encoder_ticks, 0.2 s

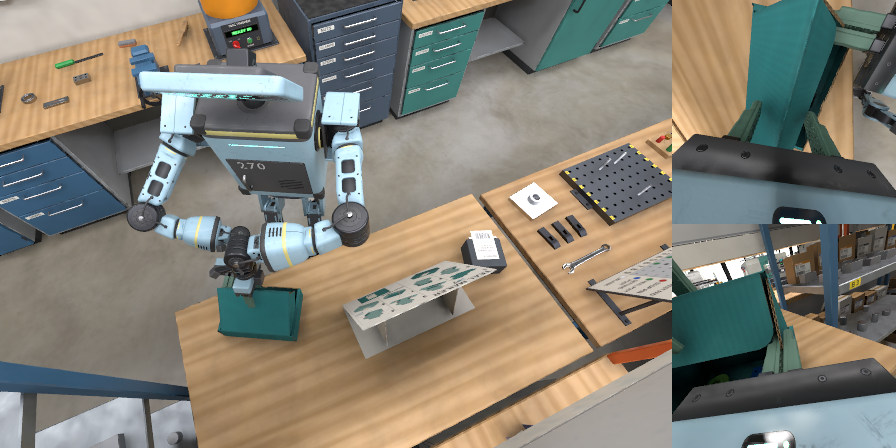R joints 70 29 -110 111 -36 -93 110, 482 -99 114, 100 1 -3, 1 -100 -2, 2. L joints 100 14 -95 92 75 -82 -9, 486 11 167, 25 1 -97, -97 -2 -25, 60. Torso joints 508. Base. Camera 766 335 1151, -49 -8 -87, -10 99 -4
2847,2375,794,3316,1638,991,3302,2,3184,2207,962,3100,2905,1113,1948,60,508,0,0,2048

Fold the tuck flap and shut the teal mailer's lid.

2845,2375,796,3316,1642,995,3307,17,3180,2205,983,3069,2963,1094,1910,72,508,0,0,2048
